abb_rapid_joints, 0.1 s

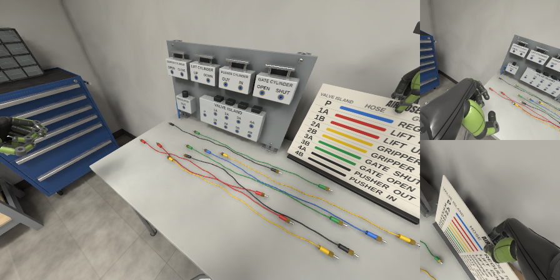R joints 134 63 -110 61 -91 96 -160, 474 -542 1141, -24 11 -96, 86 -43 -26, 0, tips 16 43 123, 21 57 125, 2 51 124, -12 47 120, -28 52 109. L joints -27 74 56 98 -64 70 -153, 408 430 1088, 15 -77 -62, -98 -18 -1, 15, tips 17 -25 107, 17 -68 108, 6 -44 74, -10 -40 66, -21 -39 60. Torso joints 365. Base. Camera 107 -3 1343, 76 -1 -65, -2 -100 0
T_ROB_R: MoveAbsJ [133.6,63.1,-110.2,60.9,-91.1,95.7,-160.1], vmax, fine, tool0;
T_ROB_R: g_MoveTo 0.0;
T_ROB_R: Set_thumb [16.3,42.9,123.5];
T_ROB_R: Set_index [21.0,56.5,125.4];
T_ROB_R: Set_middle [2.2,51.0,124.3];
T_ROB_R: Set_ring [-11.6,46.7,120.2];
T_ROB_R: Set_little [-28.0,51.6,109.5];
T_ROB_L: MoveAbsJ [-26.7,74.4,56.0,98.3,-63.6,70.3,-153.4], vmax, fine, tool0;
T_ROB_L: g_MoveTo 15.3;
T_ROB_L: Set_thumb [16.7,-25.5,106.7];
T_ROB_L: Set_index [17.2,-68.1,107.6];
T_ROB_L: Set_middle [6.2,-43.5,74.4];
T_ROB_L: Set_ring [-9.7,-40.4,66.4];
T_ROB_L: Set_little [-21.2,-39.2,59.7];
Set_torso [364.7];
Set_base [0.0,0.0,0.0];

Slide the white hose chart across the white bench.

T_ROB_R: MoveAbsJ [132.1,62.2,-110.1,58.8,-90.9,94.2,-161.2], vmax, fine, tool0;
T_ROB_R: Set_thumb [13.3,77.9,102.5];
T_ROB_R: Set_index [18.9,31.4,113.2];
T_ROB_R: Set_middle [4.4,41.2,119.2];
T_ROB_R: Set_ring [-12.0,44.8,119.0];
T_ROB_L: MoveAbsJ [-26.7,74.5,55.8,98.2,-63.5,70.2,-153.5], vmax, fine, tool0;
T_ROB_L: g_MoveTo 15.6;
T_ROB_L: Set_thumb [16.7,-25.3,106.8];
T_ROB_L: Set_index [16.6,-68.4,107.9];
T_ROB_L: Set_middle [6.2,-43.6,74.5];
T_ROB_L: Set_little [-21.0,-39.2,59.8];
Set_base [0.0,0.1,0.0];
